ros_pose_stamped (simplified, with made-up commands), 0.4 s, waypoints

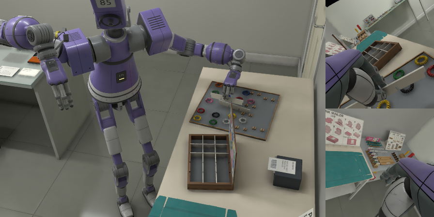R 430 -321 572, 0 0 -100, 100 0 0, 96, tips 15 -12 123, 21 106 124, 4 106 125, -13 107 122. L 221 500 101, 18 -21 -96, -63 73 -27, 0, tips 14 -40 124, 23 -52 125, 6 -54 125, -10 -42 56. Base. Camera 1574 -434 1397, -71 30 -64, 43 90 -6
right_pose: {position: {x: 0.4305, y: -0.3209, z: 0.5717}, orientation: {x: -0.707, y: -0.707, z: 0.000, w: 0.000}}
right_gripper: {position: 0.0960}
right_thumb: {thumb_x: 0.0149, thumb_y: -0.0120, thumb_z: 0.1231}
right_index: {index_x: 0.0211, index_y: 0.1056, index_z: 0.1242}
right_middle: {middle_x: 0.0039, middle_y: 0.1063, middle_z: 0.1253}
right_ring: {ring_x: -0.0125, ring_y: 0.1067, ring_z: 0.1216}
left_pose: {position: {x: 0.2207, y: 0.5003, z: 0.1012}, orientation: {x: -0.347, y: 0.928, z: -0.131, w: 0.046}}
left_gripper: {position: 0.0000}
left_thumb: {thumb_x: 0.0141, thumb_y: -0.0401, thumb_z: 0.1238}
left_index: {index_x: 0.0232, index_y: -0.0522, index_z: 0.1254}
left_middle: {middle_x: 0.0056, middle_y: -0.0538, middle_z: 0.1246}
left_ring: {ring_x: -0.0101, ring_y: -0.0420, ring_z: 0.0561}
base: {forward: 0.0000, left: 0.0000, turn_left: 0.000}

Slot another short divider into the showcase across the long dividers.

right_pose: {position: {x: 0.4307, y: -0.3210, z: 0.5715}, orientation: {x: -0.707, y: -0.707, z: 0.000, w: 0.001}}
left_pose: {position: {x: 0.2951, y: 0.3679, z: 0.1016}, orientation: {x: -0.413, y: 0.904, z: -0.104, w: 0.041}}
left_thumb: {thumb_x: 0.0169, thumb_y: -0.0594, thumb_z: 0.1159}
left_index: {index_x: 0.0212, index_y: -0.0429, index_z: 0.1215}
left_middle: {middle_x: 0.0052, middle_y: -0.0454, middle_z: 0.1206}
left_ring: {ring_x: -0.0101, ring_y: -0.0420, ring_z: 0.0560}
